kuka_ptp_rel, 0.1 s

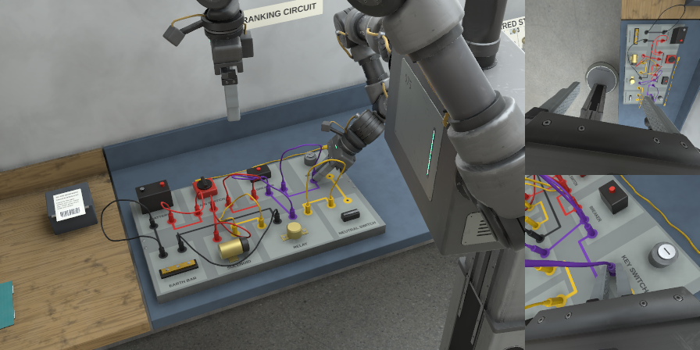R joints 14 74 -120 115 68 -30 62, 214 -481 55, 65 -7 -76, -10 -99 0, 13. L joints 153 -16 -129 81 -31 67 -157, 449 -78 590, 0 0 -100, 0 -100 0, 110. Torso joints 934. Base. Camera 470 828 1135, -6 -78 -63, -99 12 -5

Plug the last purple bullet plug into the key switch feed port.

R: PTP_REL {A1 -0.06, A2 -0.27, A3 0.07, A4 -0.55, A5 -0.17, A6 0.04, A7 0.41}
R: GRIP(0.4)
L: PTP_REL {A1 -0.03, A2 -0.11, A3 -0.03, A4 -0.15, A5 0.00, A6 0.09, A7 0.00}
